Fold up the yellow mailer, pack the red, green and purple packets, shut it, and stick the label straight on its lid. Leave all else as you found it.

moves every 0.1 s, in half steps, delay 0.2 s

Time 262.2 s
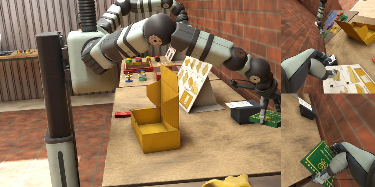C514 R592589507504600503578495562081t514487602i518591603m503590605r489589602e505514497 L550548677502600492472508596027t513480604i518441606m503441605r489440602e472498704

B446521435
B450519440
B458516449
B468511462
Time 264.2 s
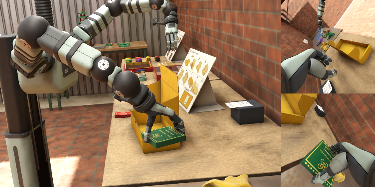C514 R510588486505600502589495545081t513486602i518590603m504589605r490589602e425508491 L529548646499600492504508600027t513480604i518441606m503441605r489440602e465498696

R470492598500474500500
R467490600500474500500e498482510
R467490600501474501500
R468490599501474501500
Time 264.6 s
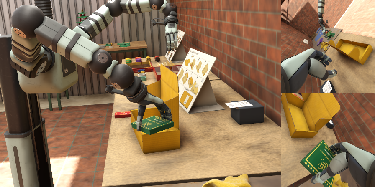C514 R503587508505600503579495562081t513486602i518590603m504589605r490589602e422502493 L530548646499600492504509600027t513480604i518441606m503441605r489440602e465498696

R468492599500474500500
R471494599501474499500
R476498602501472499500
R482504602500470500500
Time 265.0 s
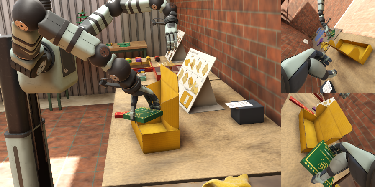C514 R495585530503600503565495576081t513486602i518590603m504589605r490589602e423497496 L529548647499600491504509600027t513480604i518441606m503441605r489440602e465498696

R492510602500468500500
R501514599501466501500
R503518599501464501500
R505522598501464499500
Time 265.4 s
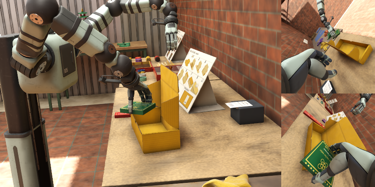C514 R492586550503600504549495587081t513486602i518590603m504589605r490589602e432494504 L529548647499600491504509600027t513480604i518441606m503441605r489440602e465498696

R506522599501464499500e572524556
R506520597500466500500e568528560
R506520597500466500500
R506520597501464499500
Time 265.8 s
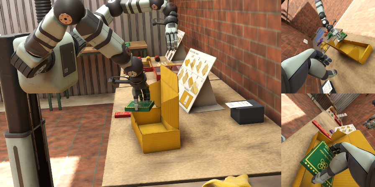C514 R493591572501600505523495597081t513486602i518590603m504589605r490589602e448497516 L530548647499600491504509600027t513480604i518441606m503441605r489440602e465498696

R508520598501464499500
R507520591501466499500
R503512554501480499500
R498502515
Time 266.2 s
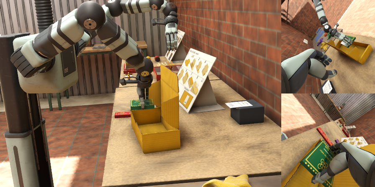C514 R495596597499600505492495600081t513486602i518590603m504589605r490589602e461503533 L530548647499600491504509600027t513480604i518441606m503441605r489440602e465498696

hold
hold
L496498498
hold
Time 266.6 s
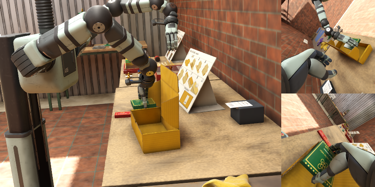C514 R495598604499600505483495598081t513486602i518590603m504589605r490589602e464506539 L530548647499600491504509600027t513480604i518441606m503441605r489440602e465498696

R500500500
R500502497
hold
hold
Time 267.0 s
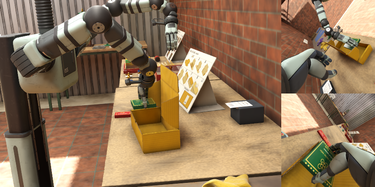C514 R496598604499600505483495598081t513486602i518590603m504589605r490589602e464506539 L529548647499600491504509600027t513480604i518441606m503441605r489440602e465498697

R497498497
hold
R507506502
R525522507
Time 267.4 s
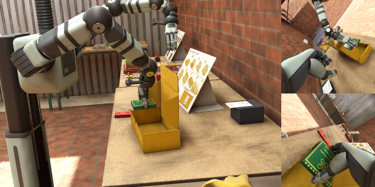C514 R496598604499600505483495598081t513486602i518590603m504589605r490589602e464506539 L529548647499600491504509600027t513480604i518441606m503441605r489440602e465498697

R525538507499498501500
R514550504
R503556500
R496556498
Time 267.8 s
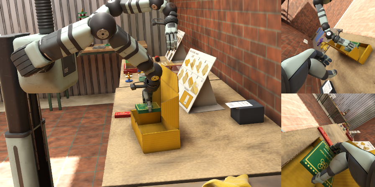C514 R500605605499600505483495598081t513486602i518590603m504589605r490589602e466512541 L530548647499600491504509600027t513480604i518441606m503441605r489440602e465498697

R496556498
R496556498
R497550500
R499534499
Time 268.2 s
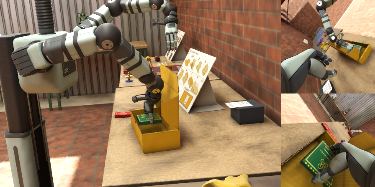C514 R500618605499600505483495598081t513486602i518590603m504589605r490589602e470521544 L529548647499600491504509600027t513480604i518441606m503441605r489440602e465498697

R497524497
R497520497
R496514498
R497504500
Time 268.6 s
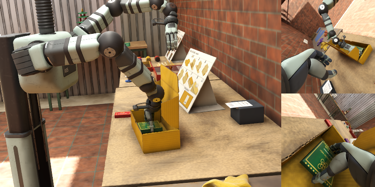C514 R500625605499600505483495598081t513486602i518590603m504589605r490589602e471528545 L530548647499600491504509600027t513480604i518441606m503441605r489440602e465498697

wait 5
R497498497
hold
hold
hold
Rt500504501i500497501m500497500r500497501
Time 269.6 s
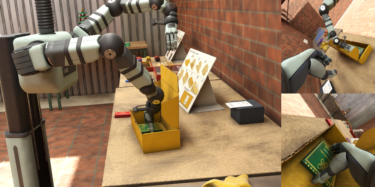C514 R500627605499600505483495598081t513486602i518590603m504589605r490589602e471529546 L529548647499600491504509600027t513480604i518441606m503441605r489440602e465498697

Rt500499500i500500501m500500501r500500501
Ri500501500m500501500r500501500
Rt499500499i500500499
Rt500501500i500500499m500501499r500501499
Rt500500499i500501499m500501499r500501499
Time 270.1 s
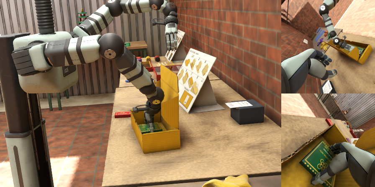C514 R500627605499600505483495598081t513483601i518592603m504591605r489590602e471529546 L529548647499600491504509600027t513480604i518441606m503441605r489440602e465498697

Rt499496498i500506497m500505497r500505497
Rt499492495i500511493m500510493r500508495
Rt502490494i500513492m500512492r500510493
Rt500494495m500510493r500508495
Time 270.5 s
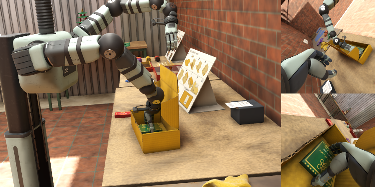C514 R500627605499600505483495598081t513481599i518595600m504594603r489594600e471529546 L529548647499600491504509600027t513480604i518441606m503441605r489440602e465498697

Rt499497497i500504497r500507495
Ri499500500
Ri500499501
hold
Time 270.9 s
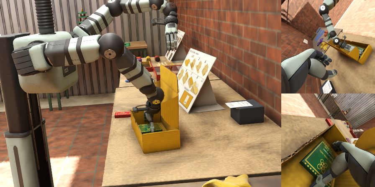C514 R500627605499600505483495598081t513474594i518606593m504605595r489604593e471529546 L529548647499600491504509600027t513480604i518441606m503441605r489440602e465498697

hold
R497486500 L492524521500484500500t500503500i500497500m500496500r500497500
R497466500501502499500 L488552543500468500500t500507500i500493500m500493500r500494500
R496438501 L487560555500462500500t500509500i500490500m500490500r500491500
R493414501e485442481 L486558553500462500500t500511500i500489500m500490500r500490500
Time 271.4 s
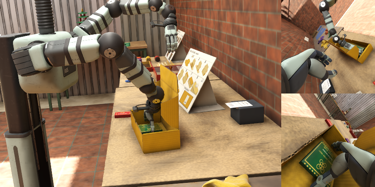C514 R500625605499600505483495598081t512474594i518605594m504606595r489605592e471528546 L529552650500600492495508600030t513482604i518440606m503439606r489438602e464499699

R490404498 L488558549503464500500t500511500i500489500m500489500r500489500
R485406495 L489560548503464500500t500512500i500489500m500489500r500489500
R462420491 L488560549500462500500t500512500i500489500m500489500r500489500
R440440481500502500500 L486558550500464500500t500511500i500490500m500490500r500490500
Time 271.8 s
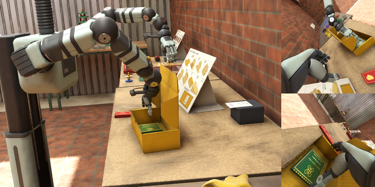C514 R499606606500600505484495599081t512474594i518605594m504606595r489605592e468515542 L527566662502600493467507594056t512495604i518426606m503426606r489426602e456508713

R455466447500514500500 L487560552503464500500
R481490410501526501500 L488560549503464500500
R493502391503532500500 L489560548501462501500
R494504389503534500500 L489558548500462500500
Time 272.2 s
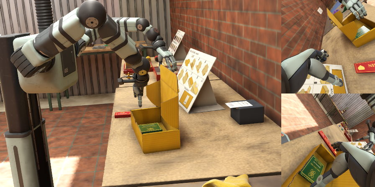C514 R490596597500600505491495599081t512474594i518605594m504606595r489605592e460502534 L524580674504600494442507581079t512507604i518415606m503415606r489414603e448518722

R493502391501534501500e449500420 L487560552500462500500
R493500396500532500500 L487560552501464501500
R493500393500534500500 L487560552501464501500
R493500393501534499500 L489560550503464500500
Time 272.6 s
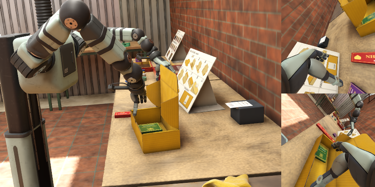C514 R490596573501600507517493598081t512474594i518605594m504606595r489605592e450500516 L522593685505600496421506561080t512507604i518416606m503414606r489414602e440530728

R494502392501534499500 L489560550503464500500
R496502391500534500500 L489554548500466500500
R507502394500532500500 L491532529500478500500
R525504405500528500500 L495508510
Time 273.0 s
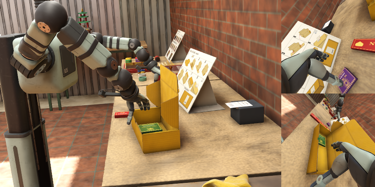C514 R489597549504600507542491590081t512474594i518605594m504606595r489605592e436501501 L520607697505600498407505537080t512507604i518416606m503414606r489414602e433540730

R557506429500518500500
R579506459500508500500
R557504483
hold
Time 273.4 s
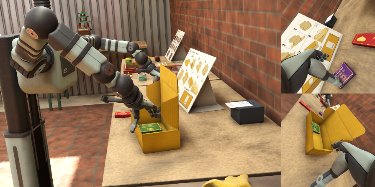C514 R496597532505600507557491582081t512474594i518605594m504606595r489605592e430504496 L519609700505600498405505531080t512507604i518416606m503414606r489414602e431543731

hold
hold
hold
hold
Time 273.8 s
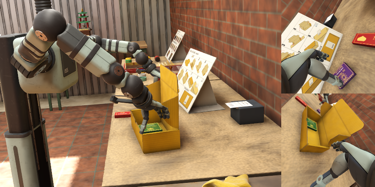C514 R503598531505600507557491581081t512474594i518605594m504606595r489605592e435506497 L519609700505600498405505531080t512507604i518416606m503414606r489414602e431543731

R501500499 L500500497
R500500500 L500498497
hold
R497500500
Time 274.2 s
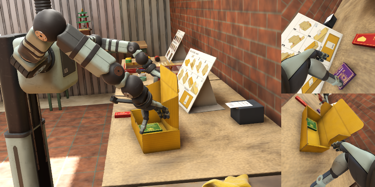C514 R503598530505600507557491581081t512474594i518605594m504606595r489605592e435506497 L520610699505600498405505531080t512507604i518416606m503414606r489414602e431543731

hold
hold
L495520507500496500500
L492540515500494500500
L491548519501494499500
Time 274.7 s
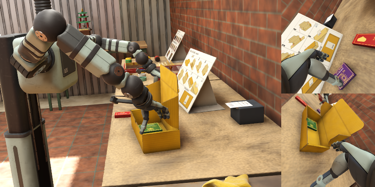C514 R503598530506600507557491581081t512474594i518605594m504606595r489605592e435507497 L520609699505600498405505531080t512507604i518416606m503414606r489414602e432543731

L492546518501494499500
L494540511
L498534504
L499532499
